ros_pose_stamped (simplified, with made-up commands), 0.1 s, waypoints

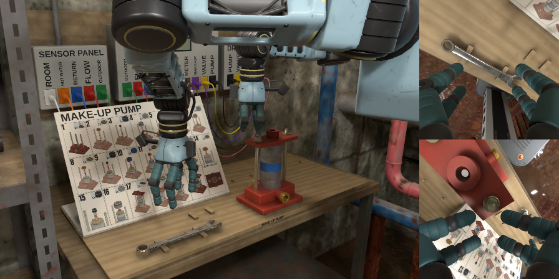R 406 4 215, 1 0 -100, -64 77 0, 26, tips 19 -22 109, 19 21 109, -19 18 108, -19 -18 109. L 438 239 122, 1 -1 -100, 29 -96 1, 68, tips 18 43 131, 19 -42 131, -19 -42 131, -19 42 131. Base. Camera -110 757 464, 63 -73 -28, -76 -65 0
right_pose: {position: {x: 0.4062, y: 0.0042, z: 0.2154}, orientation: {x: -0.338, y: 0.941, z: -0.001, w: 0.003}}
right_gripper: {position: 0.0265}
right_thumb: {thumb_x: 0.0186, thumb_y: -0.0221, thumb_z: 0.1092}
right_index: {index_x: 0.0186, index_y: 0.0206, index_z: 0.1090}
right_middle: {middle_x: -0.0186, middle_y: 0.0181, middle_z: 0.1083}
right_ring: {ring_x: -0.0186, ring_y: -0.0183, ring_z: 0.1086}
left_pose: {position: {x: 0.4385, y: 0.2388, z: 0.1221}, orientation: {x: 0.990, y: 0.144, z: 0.002, w: 0.004}}
left_gripper: {position: 0.0684}
left_thumb: {thumb_x: 0.0180, thumb_y: 0.0426, thumb_z: 0.1313}
left_index: {index_x: 0.0186, index_y: -0.0420, index_z: 0.1308}
left_middle: {middle_x: -0.0186, middle_y: -0.0420, middle_z: 0.1308}
left_ring: {ring_x: -0.0186, ring_y: 0.0423, ring_z: 0.1309}
base: {forward: 0.0000, left: 0.0000, turn_left: 0.000}

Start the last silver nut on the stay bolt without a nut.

right_pose: {position: {x: 0.4641, y: -0.0987, z: 0.1976}, orientation: {x: -0.728, y: 0.685, z: -0.002, w: 0.000}}
right_gripper: {position: 0.0270}
right_thumb: {thumb_x: 0.0186, thumb_y: -0.0216, thumb_z: 0.1092}
right_index: {index_x: 0.0186, index_y: 0.0211, index_z: 0.1096}
right_middle: {middle_x: -0.0186, middle_y: 0.0203, middle_z: 0.1085}
right_ring: {ring_x: -0.0186, ring_y: -0.0194, ring_z: 0.1080}
left_pose: {position: {x: 0.4385, y: 0.2387, z: 0.1220}, orientation: {x: 0.989, y: 0.147, z: 0.002, w: 0.004}}
left_gripper: {position: 0.0681}
left_thumb: {thumb_x: 0.0181, thumb_y: 0.0423, thumb_z: 0.1309}
left_index: {index_x: 0.0186, index_y: -0.0424, index_z: 0.1308}
base: {forward: 0.0003, left: 0.0001, turn_left: 0.000}
